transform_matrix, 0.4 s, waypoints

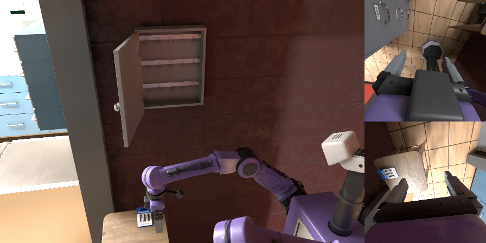R 625 -246 1024, 0 0 -100, 0 100 0, 94. L 519 247 1268, 0 0 -100, 0 -100 0, 94. Camera 670 552 1890, -15 -86 -48, -98 18 0
right matrix: -1.000 0.000 0.000 0.625 0.000 1.000 0.000 -0.246 0.000 0.000 -1.000 1.024; gripper: 0.094
left matrix: 1.000 0.000 0.002 0.519 0.000 -1.000 0.000 0.247 0.002 0.000 -1.000 1.268; gripper: 0.094

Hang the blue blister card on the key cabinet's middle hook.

right matrix: -1.000 0.000 0.000 0.624 0.000 1.000 -0.001 -0.246 0.000 -0.001 -1.000 0.978
left matrix: 1.000 -0.001 0.001 0.518 -0.001 -1.000 0.000 0.246 0.001 0.000 -1.000 1.222
